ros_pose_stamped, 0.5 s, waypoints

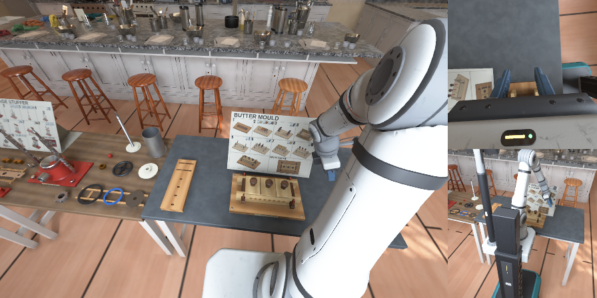R 432 -201 1023, -2 -43 -90, -100 3 1, 42. Base. Camera 4 156 1563, 69 6 -72, 8 -100 0
pose: {position: {x: 0.4322, y: -0.2013, z: 1.0226}, orientation: {x: 0.680, y: -0.699, z: 0.152, w: 0.160}}
gripper: {position: 0.0423}
base: {forward: 0.0000, left: 0.0000, turn_left: 0.000}

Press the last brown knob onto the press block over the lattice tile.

pose: {position: {x: 0.4324, y: -0.2044, z: 1.0247}, orientation: {x: 0.680, y: -0.699, z: 0.154, w: 0.162}}
base: {forward: 0.0002, left: 0.0000, turn_left: 0.000}
